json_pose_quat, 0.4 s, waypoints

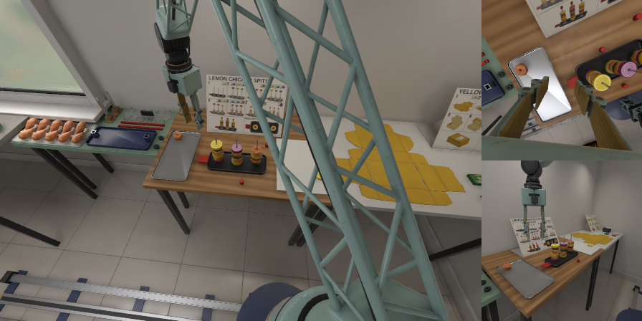R 724 503 206, -1 -2 -100, -53 -85 2, 65. Camera 55 218 786, 62 7 -78, 11 -99 0
{"arm": {"position": [0.724, 0.503, 0.206], "rotation": [0.009, 0.961, -0.278, -0.004], "gripper": 0.065}}

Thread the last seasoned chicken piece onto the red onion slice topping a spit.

{"arm": {"position": [0.789, 0.619, 0.122], "rotation": [0.000, 0.961, -0.277, 0.001]}}
